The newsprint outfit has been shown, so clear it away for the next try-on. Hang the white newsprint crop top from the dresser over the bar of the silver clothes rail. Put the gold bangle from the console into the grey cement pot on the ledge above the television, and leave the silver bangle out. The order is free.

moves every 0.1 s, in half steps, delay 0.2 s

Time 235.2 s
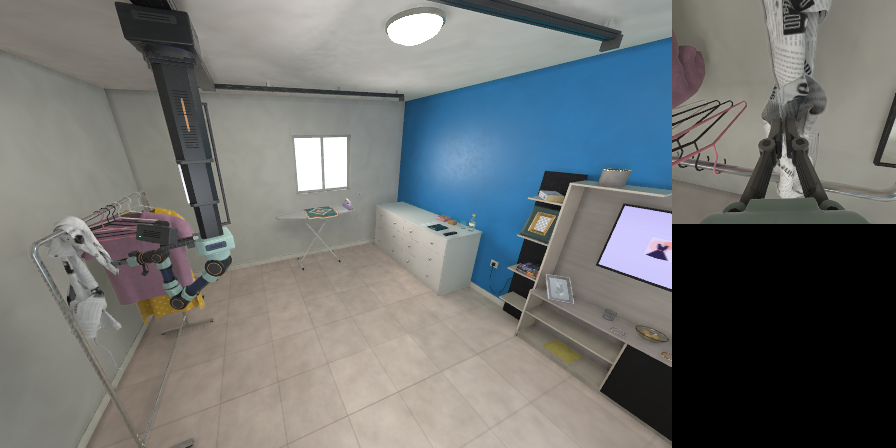C520 R187657524402510484516500401003e255728533

R501544499e500540500
R501542499e497540500
R500542500e497540500
R499542501e499540501
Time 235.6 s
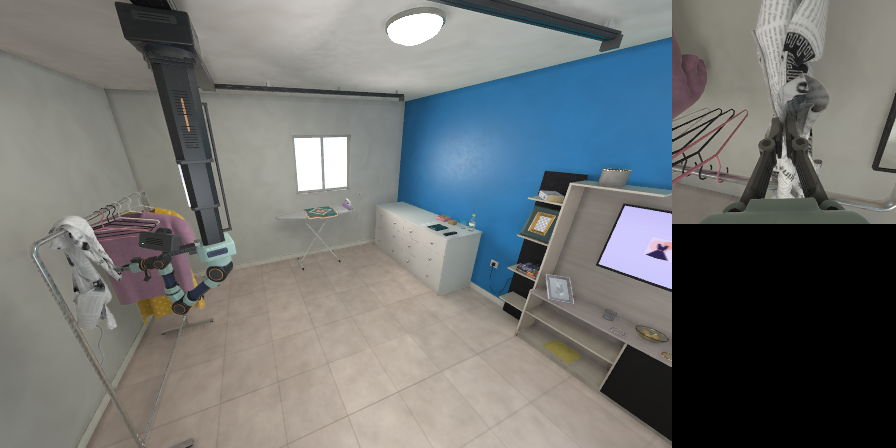C520 R187667523402510484516500401003e255738533

R501546501e501544501
R503546500e501542501
R500544500e500542500
R500542500e497540500
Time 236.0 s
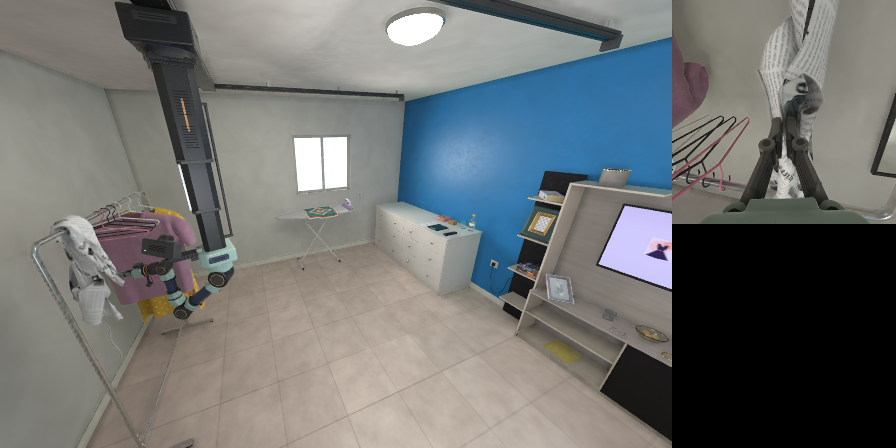C520 R187676524402510484516500401003e255747533

R500544500e497542500
R500544500e500542500
R500544500e500540500
R500544500e500540500
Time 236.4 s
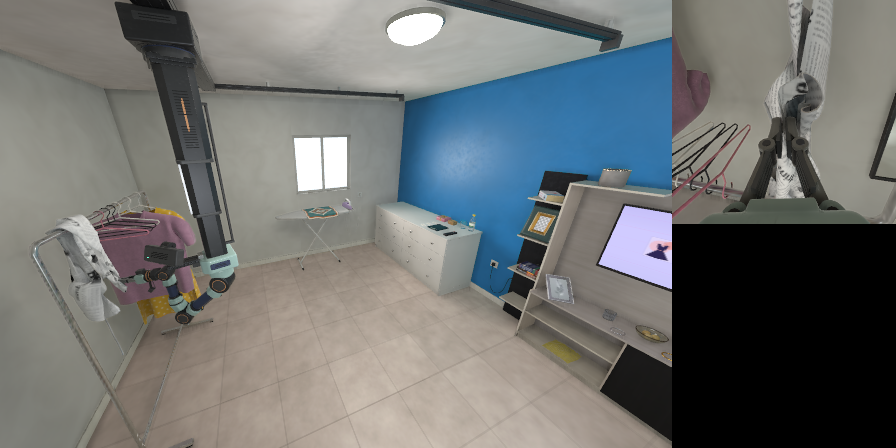C520 R187686524402510484516500401003e255757533

R500542500e500540500
R500542500e499540501
R500542500e497540500
R500540500e496538502
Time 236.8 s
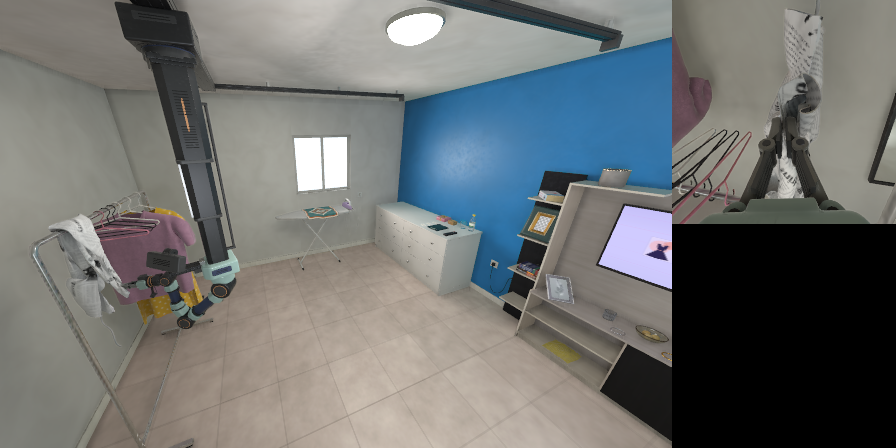C520 R187695524402510484516500401003e255766533

R500534500e492534500
R500528500e492526500
R500522500e497520500
R503516500e500514500
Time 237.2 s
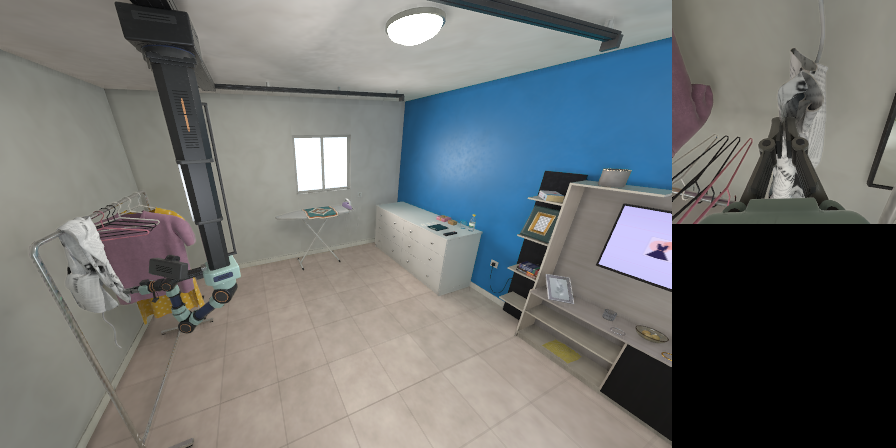C520 R187703524402510484516500401003e254774533

hold
R500506500
hold
R500502500
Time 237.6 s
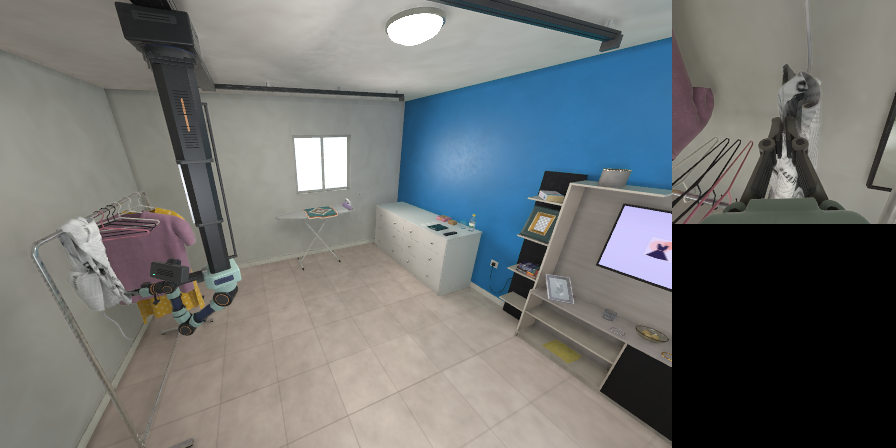C520 R187706524402510484516500401003e254776533

hold
hold
R500502500499500499540
R500502500499500499540
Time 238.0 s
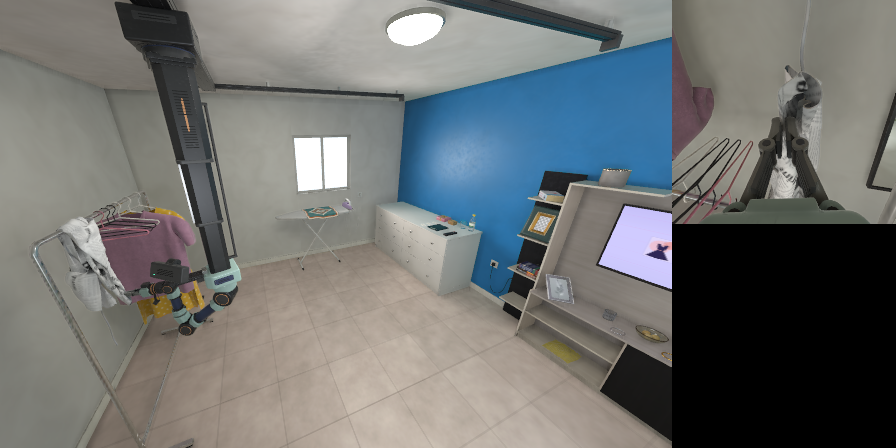C520 R187706524402510484516500401003e254776533

R500500500500500500540
R500500500500500500540
R500500500500500500540
R500500500500500500537
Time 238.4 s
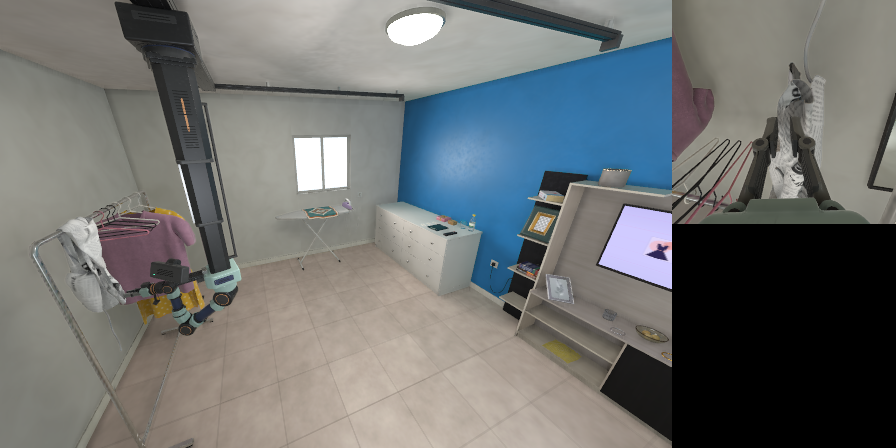C520 R187706524402510484516500401028e254776533

hold
hold
hold
hold
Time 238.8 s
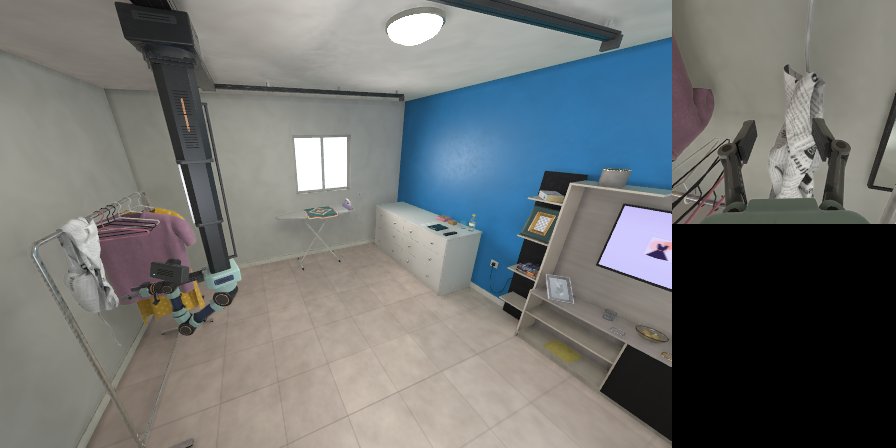C520 R187706524402510484516500401072e254776533

hold
hold
R503500503
R512496517501502501500
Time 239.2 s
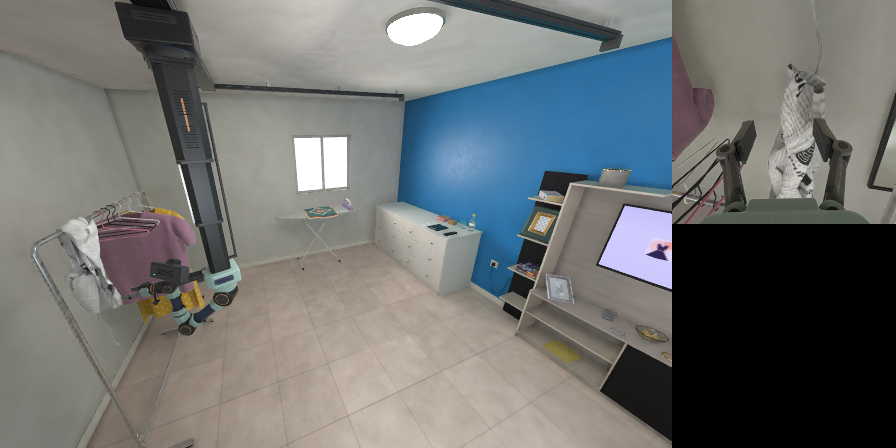C520 R187706524402510484516500401072e254776533

R521490530502504504500
R521480539504504504500
R516470545510504507500
R508456554519506509500
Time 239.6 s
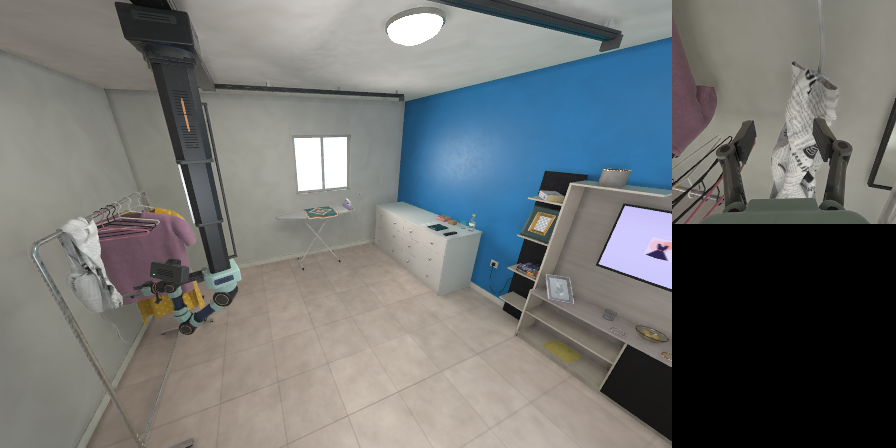C520 R190704528401509486514501401072e253775537

R504442561526506510500
R497432562530508512500
R491432560532508513500
R492430558534506513500
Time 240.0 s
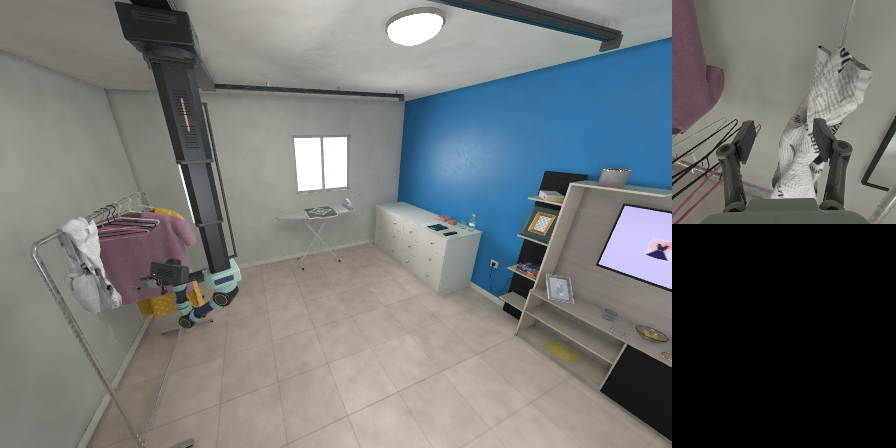C520 R192693540400503491510518402072e247766547

R496430560536504511500
R501434555536504509500
R505434551536502509500
R507434548537500507500
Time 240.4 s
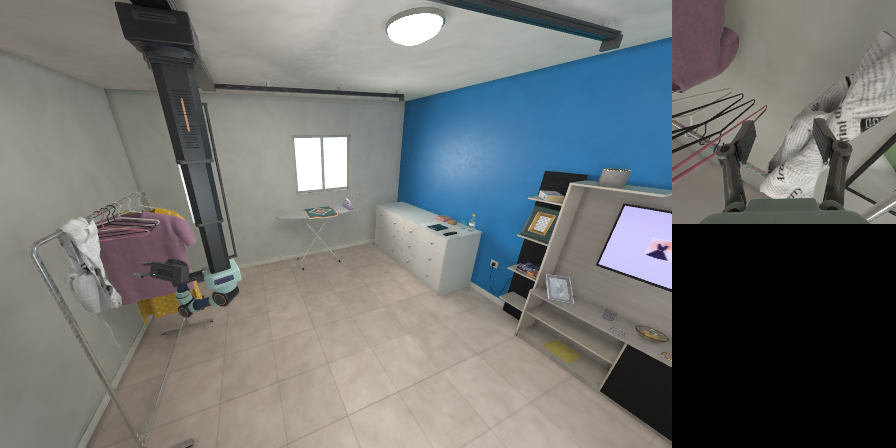C520 R190678553400497495503543410072e243755559

R509438546537500504500
R510436548537500504500
R510436548537500504500
R510438548537500504500
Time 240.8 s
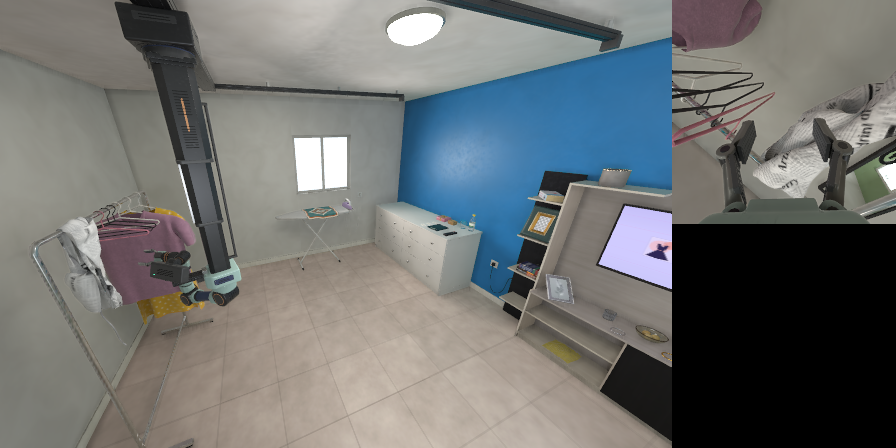C520 R192664564400495494501567426072e243741572

R510440548537498504500
R509446546536494506500
R507454548536490506500
R506462546534486504500
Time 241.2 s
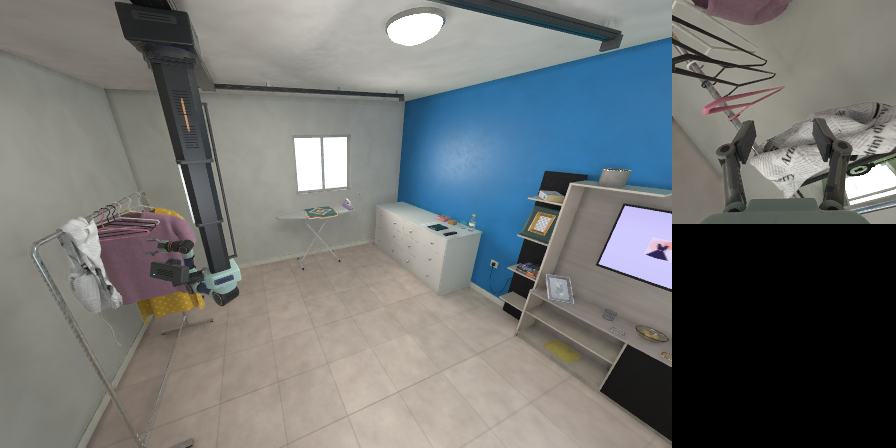C520 R194650574401494491500585448072e247729584

R506468546531484505500
R506470544531482505500
R506470544534482504500
R504474542531484505500
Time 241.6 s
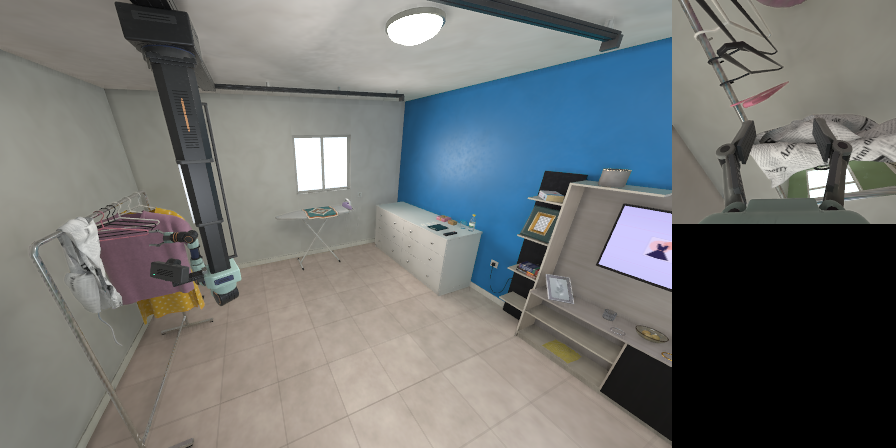C520 R195642584402495478502596472072e256720596

R504476542528486505500
R503480532521490503500
R502486521516492501500
R502492510507496501500
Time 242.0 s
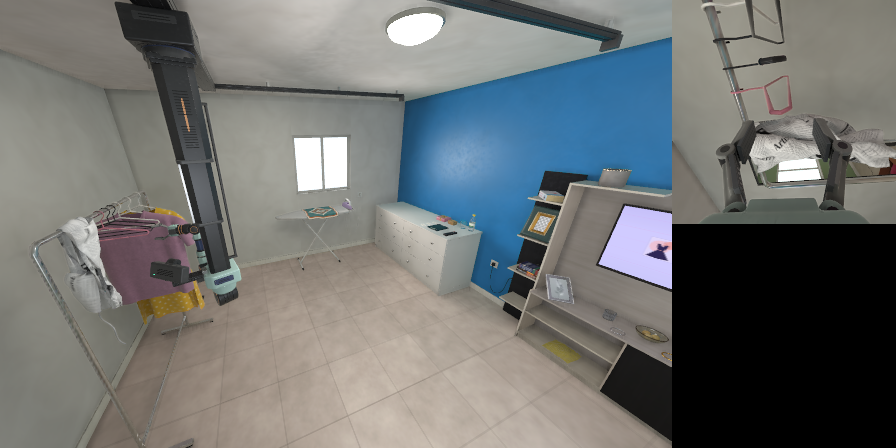C520 R196636593406499466501600495072e262711602

hold
hold
hold
R484502491500500500497
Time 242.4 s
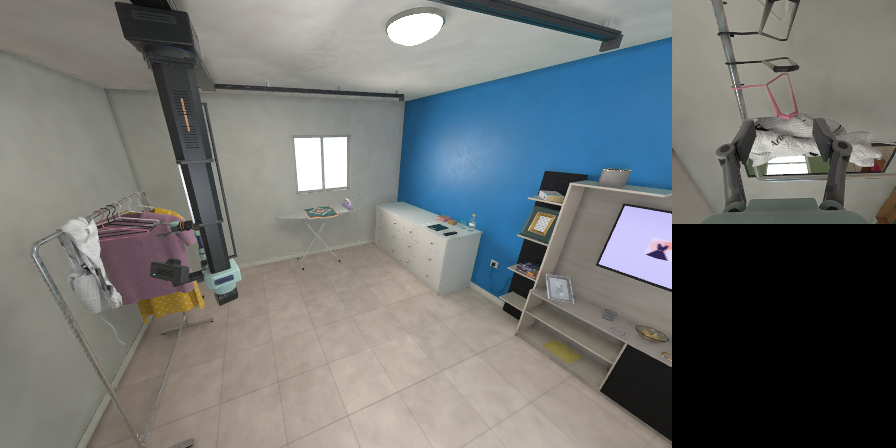C520 R197635595407500463500600500072e263709603

R465504481500500500497
R455504475
R454504476
R455502480
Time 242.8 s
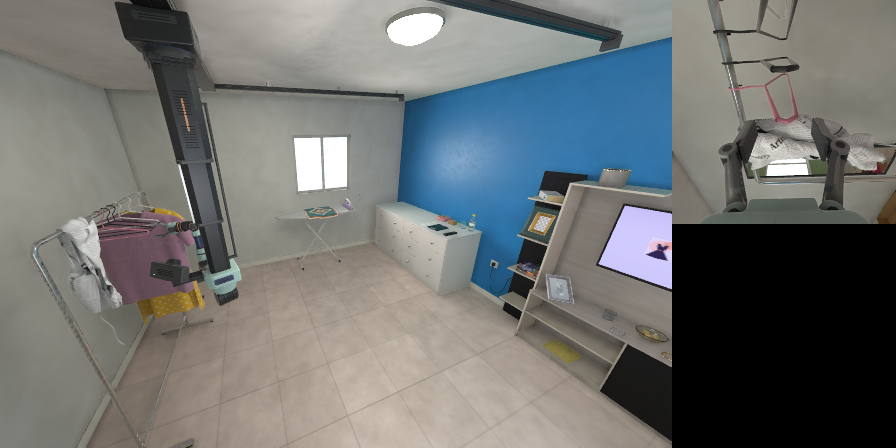C520 R190635592407500463500600500069e259709599

R458500483
R465500484
R473500488
R484500493
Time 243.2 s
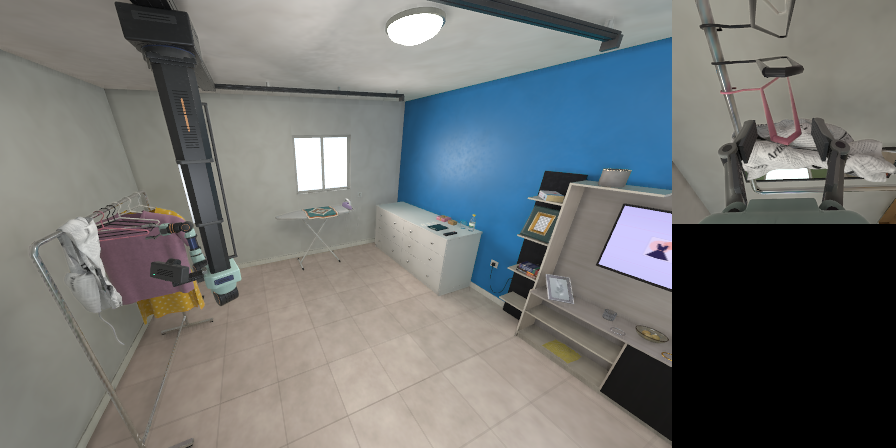C520 R181636588407500463500600500069e254708594

hold
hold
hold
hold
R500500500500500500460
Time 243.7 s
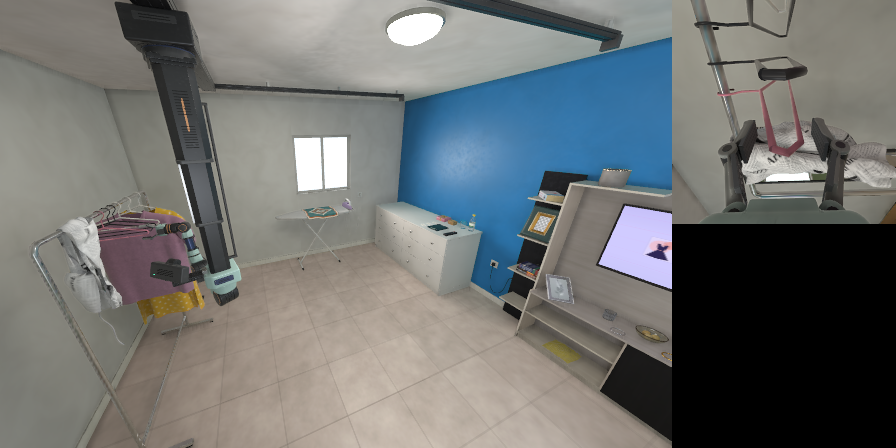C520 R179636587407500463500600500069e253708593

R500500500500500500460
R500500500500500500460
R500500500500500500460
R500500500500500500460
R500500500500500500490
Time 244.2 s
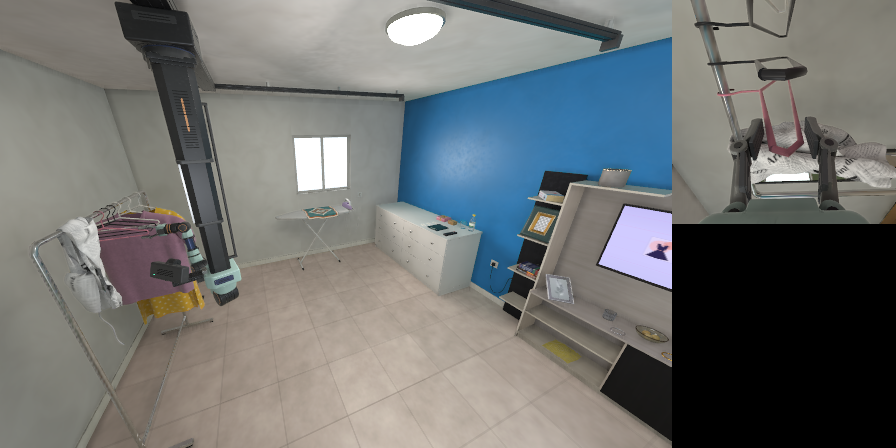C520 R179636587407500463500600500045e253708593

R500500500500500500490
R500500500500500500490
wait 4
R500488500501500501500
R501474501
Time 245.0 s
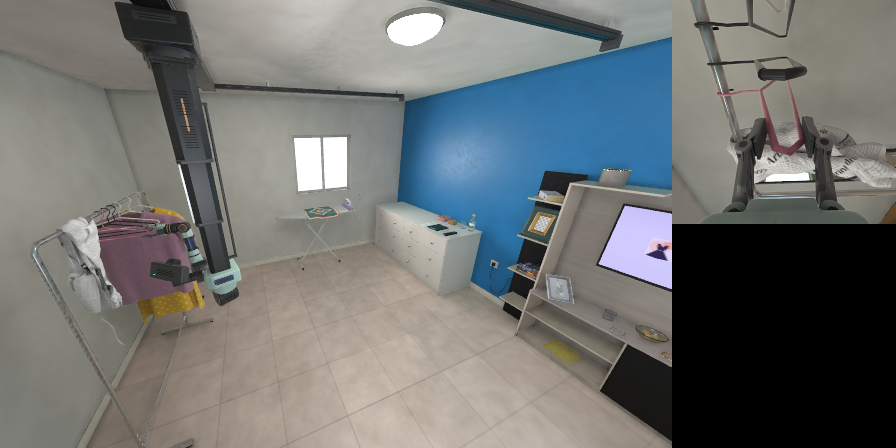C520 R179636587407500463501600500044e253708592

R510470504
R516472507
R520474508
R522476509
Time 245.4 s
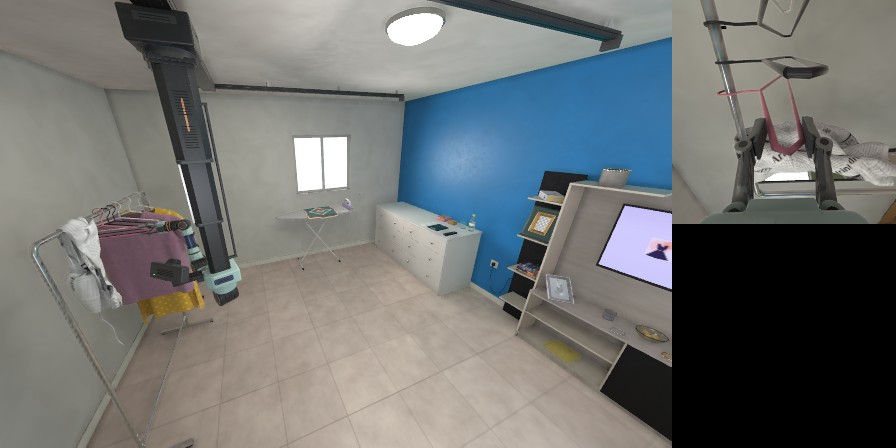C520 R181630588407501463501600501044e255702593

R532482513
R544488517
R544492517
R536494514
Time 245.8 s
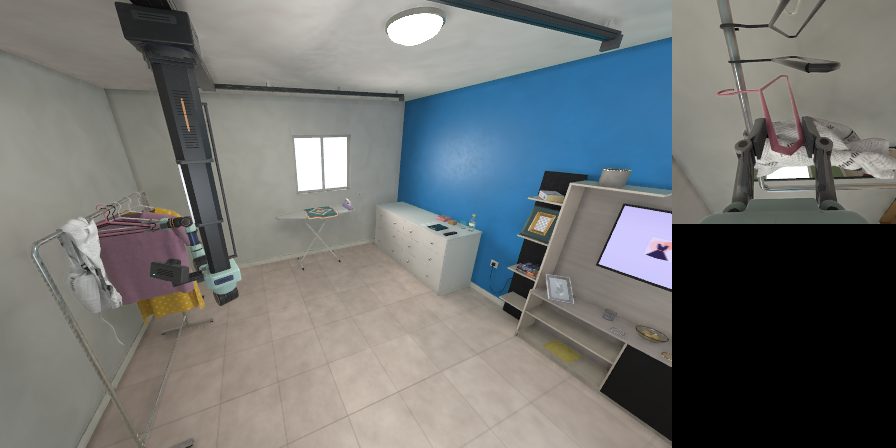C520 R188626591407501464500600500044e259699596

R517496508
R506498503
hold
hold
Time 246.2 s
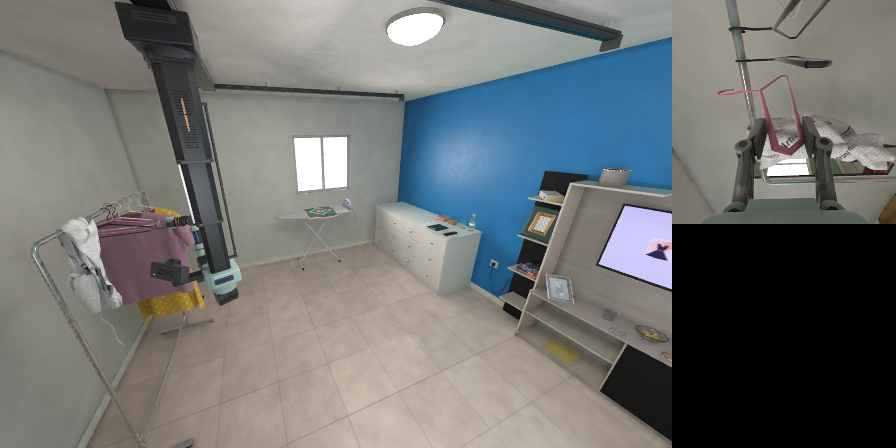C520 R193625593407501463500600500044e262699599

B499500500
B494501500
B485504500
R501500501 B475507500
B465510500
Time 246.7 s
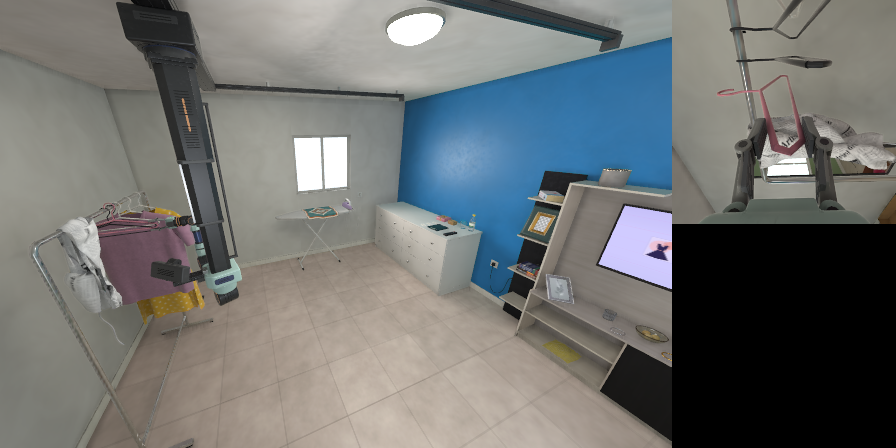C520 R196625594407500463500600500044e264699600

B456512500
B449514501
B444516501
B441517500
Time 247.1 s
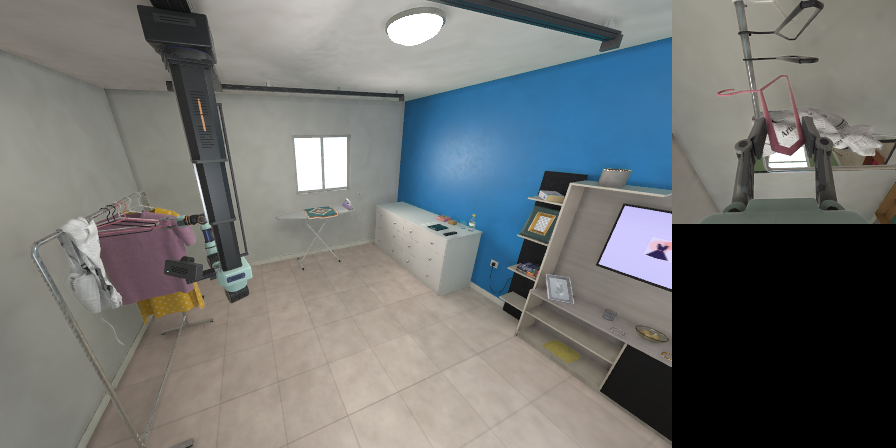C520 R214625600407500463500600500044e282699607

B437518500
B436517500
B438517500
B441516500
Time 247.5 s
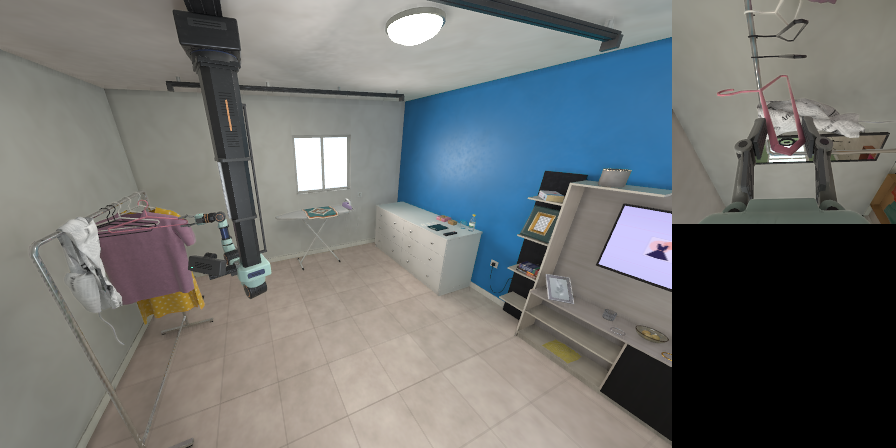C520 R241625610407501463501600500044e309699617

B446515501
B452514501
B458512500
B467509500
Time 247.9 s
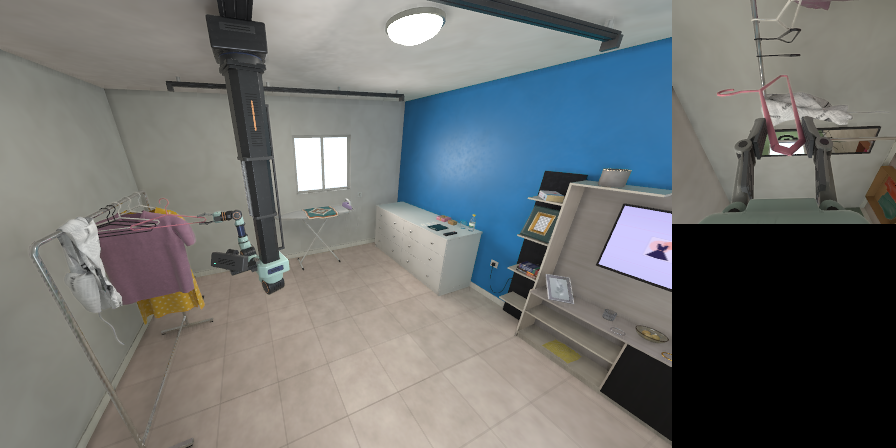C520 R264625619407501463500600500044e333699625

B477506500
B487504500
B494502501
B494504507
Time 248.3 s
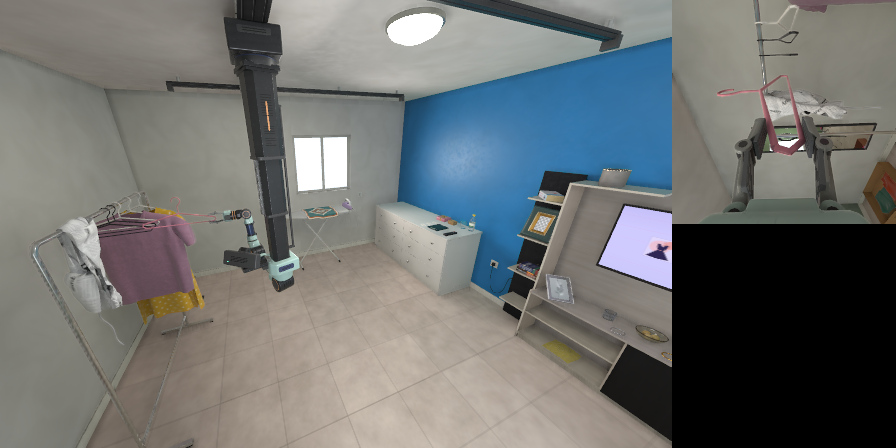C520 R275625623407501463500600500044e344699629

B487510516
B477517526
B467523536
B460528543
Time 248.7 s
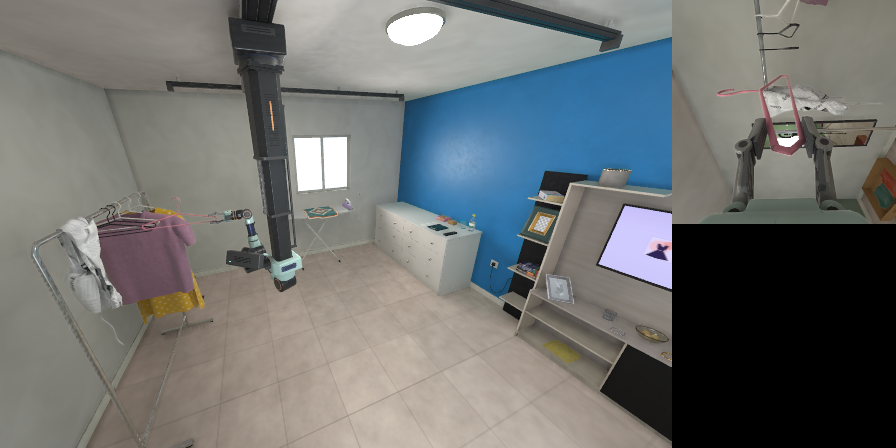C520 R279625617409500459500600500044e348698626

B454531549
B450534553
B446536558
B445537560
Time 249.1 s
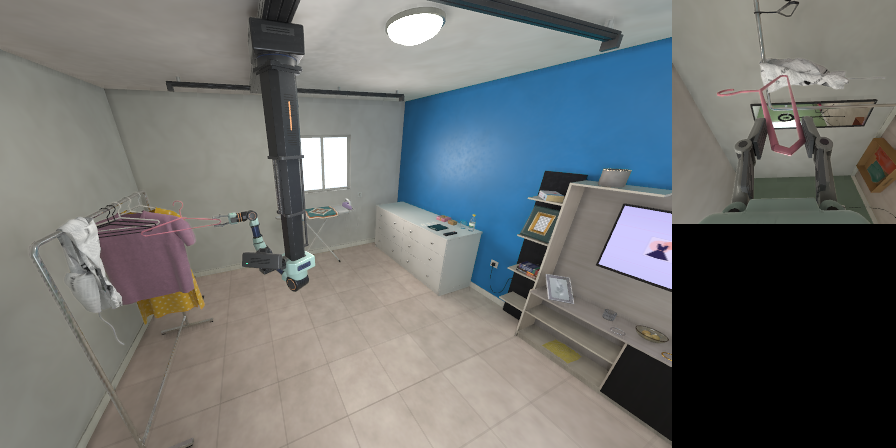C520 R297625599416500446500600500044e363699619

B446536559
B446536559
B449535556
B453532551
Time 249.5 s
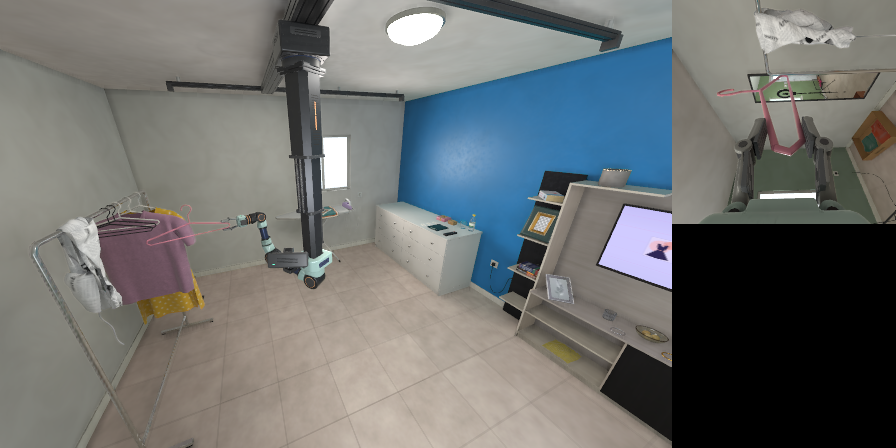C520 R322625581427501432500600501044e383698613

R497498500499500501500 B460527544
B466523537
B475518528
B483513520
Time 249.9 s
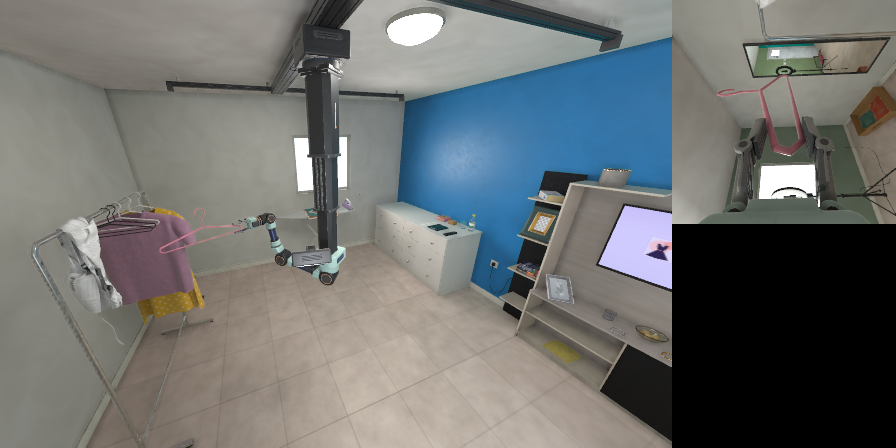C520 R343625571437500422500600500044e399699611

B491506510
B497504505
B497510509
R501500499 B492520519
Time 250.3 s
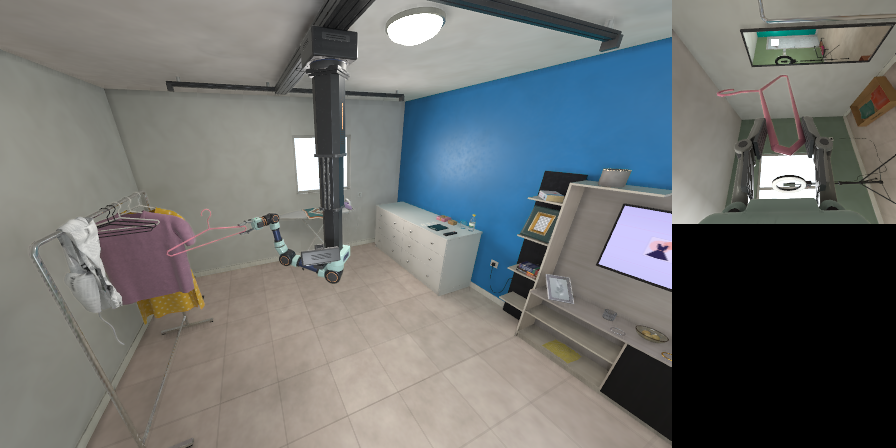C520 R349625569440500420500600500044e404699610

B487530529
B483539537
B479546544
B476551550
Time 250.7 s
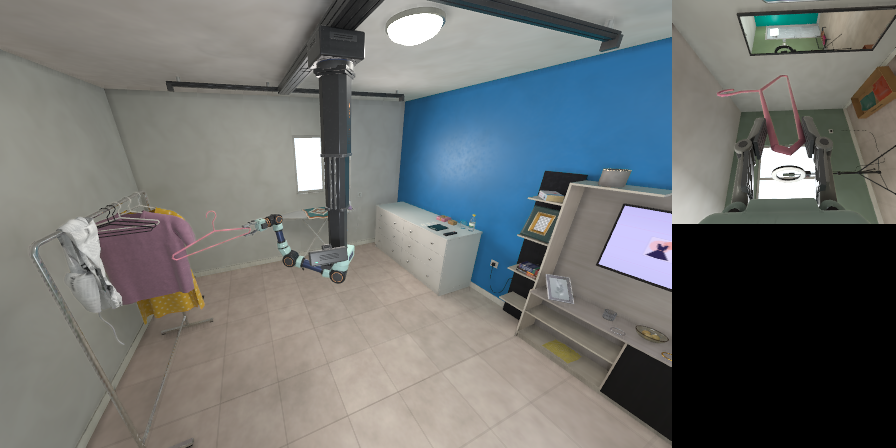C520 R365625557447500415500600500044e416699603

B474555555
B472559559
B472560559
B472560559
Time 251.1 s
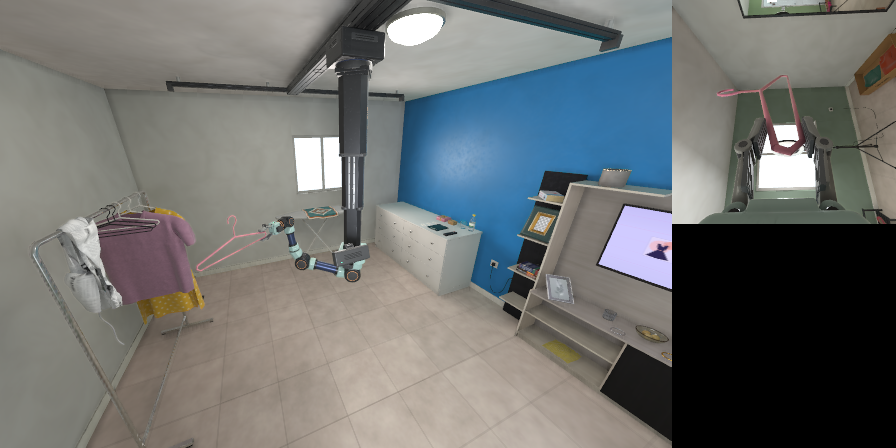C520 R398625539462500408500600500044e441699593

B473558557
B476553553
B478547547
B481541541
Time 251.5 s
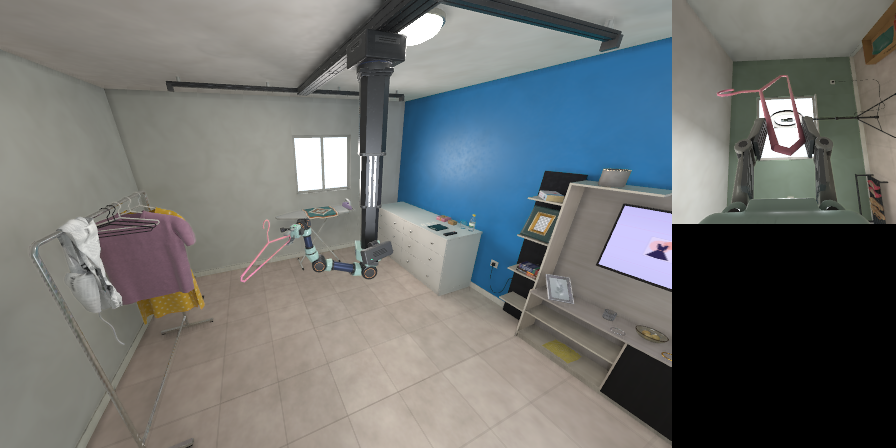C520 R436625527478500402500600500044e468699587

B486533533
B491523523
B494513513
B498505505
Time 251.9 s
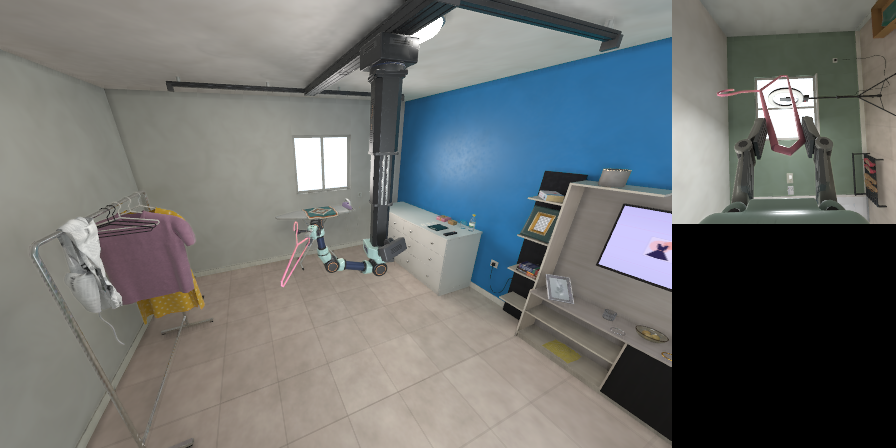C520 R459625522488500401500600500044e485699586

B501507506
B503516515
B504528525
B505539534
